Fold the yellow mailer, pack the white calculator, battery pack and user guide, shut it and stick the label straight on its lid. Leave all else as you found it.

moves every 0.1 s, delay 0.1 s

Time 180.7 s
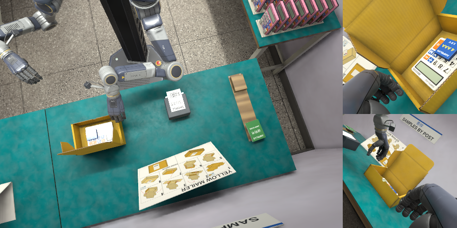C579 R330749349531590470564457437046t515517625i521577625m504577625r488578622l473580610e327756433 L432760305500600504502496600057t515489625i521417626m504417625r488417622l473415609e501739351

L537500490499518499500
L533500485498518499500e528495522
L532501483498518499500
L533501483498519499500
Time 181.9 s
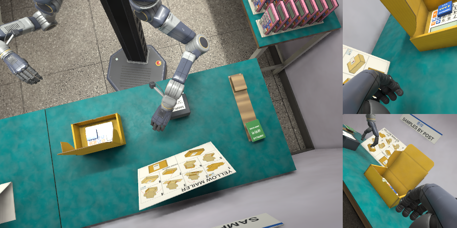C579 R330749349531590470564457437046t515517625i521577625m504577625r488578622l473580610e327756433 L486761295503600497556501583057t515489625i521417626m504417625r488417622l473415609e530737382

L543498512500482501500e504504524
L537498511500482501500
L533499510500482500500
L529499510501482500500
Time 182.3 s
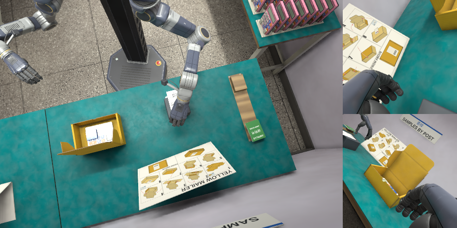C579 R330749349531590470564457437046t515517625i521577625m504577625r488578622l473580610e327756432 L505760300503600497534502594057t515489625i521417626m504417625r488417622l473415609e532740394

L527498510501481501500
L525498509500481501500
L524499508500482501500
L523499508500482501500
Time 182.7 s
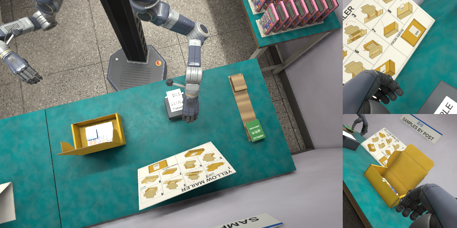C579 R330749349531590470564457437046t515517625i521577625m504577625r488578622l473580610e327756432 L517760304502600499506501600057t515489625i521417626m504417625r488417622l473415609e531742399

L521498508500482501500e500500506
L519498508501482501500
L518499508501482500500
L513499506500488500500
